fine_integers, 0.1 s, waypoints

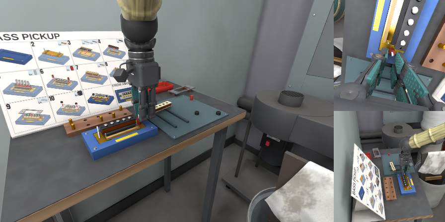R 780 -381 50, 1 -1 -100, 97 -26 1, 17. Camera 455 -71 274, 55 -71 -44, -79 -62 1
78028,-38082,5038,24831,19083,-10,1673

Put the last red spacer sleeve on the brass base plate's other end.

78045,-39115,6404,24751,19269,-31,1674
